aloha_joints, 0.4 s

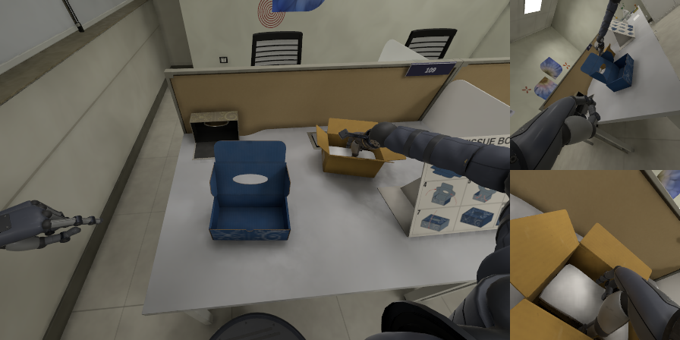R joints 72 65 -94 76 54 -39 53, 618 -506 49, 5 -2 -100, 93 -36 5, 60, tips 15 -4 124, 15 98 126, 6 44 75, -10 40 66, -21 39 59. L joints 27 104 -50 118 155 -34 -95, 404 339 178, 28 -20 -94, -38 88 -30, 0, tips 33 -78 94, 29 -110 121, 5 -40 64, -10 -38 59, -22 -37 54. Torso joints 646. Base. Head -12 48. Camera 127 -17 606, 65 -14 -74, -21 -98 0
[0.479, 1.820, -0.868, 2.066, 2.711, -0.594, -1.661, 0.00, 0.033, -0.078, 0.094, 0.029, -0.110, 0.121, 0.005, -0.040, 0.064, -0.010, -0.038, 0.059, -0.022, -0.037, 0.054, 1.265, 1.142, -1.632, 1.331, 0.940, -0.685, 0.933, 0.63, 0.015, -0.004, 0.124, 0.015, 0.098, 0.126, 0.006, 0.044, 0.075, -0.010, 0.040, 0.066, -0.021, 0.039, 0.059, 0.646, 0.000, 0.000, 0.000, -0.215, 0.837]

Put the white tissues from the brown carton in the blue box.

[0.479, 1.820, -0.868, 2.066, 2.711, -0.594, -1.661, 0.00, 0.033, -0.078, 0.095, 0.029, -0.110, 0.122, 0.005, -0.040, 0.064, -0.010, -0.037, 0.060, -0.021, -0.038, 0.055, 1.243, 1.129, -1.633, 1.311, 0.928, -0.664, 0.945, 0.63, 0.015, -0.004, 0.124, 0.015, 0.097, 0.126, 0.006, 0.044, 0.075, -0.010, 0.040, 0.066, -0.021, 0.039, 0.060, 0.646, 0.000, 0.000, 0.000, -0.217, 0.837]
